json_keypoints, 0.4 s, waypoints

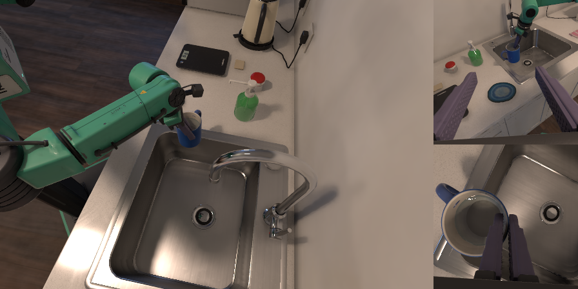R 441 -394 1029, 32 -14 -94, -40 -92 0, 7. L 363 96 1321, 24 -89 -38, -97 -25 -2, 80. Camera 264 -718 1581, 34 39 -85, 82 -56 7
{"right": {"points": [402.7, -376.7, 1141.2, 446.5, -381.7, 1028.8, 435.9, -406.0, 1028.9]}, "left": {"points": [334.5, 203.5, 1366.4, 314.8, 83.7, 1319.9, 411.6, 108.7, 1321.9]}}

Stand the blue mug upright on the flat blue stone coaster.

{"right": {"points": [428.7, -222.4, 1143.3, 471.6, -216.5, 1030.9, 469.2, -236.7, 1030.8]}, "left": {"points": [334.2, 204.4, 1366.6, 314.4, 84.6, 1320.1, 411.2, 109.6, 1322.1]}}
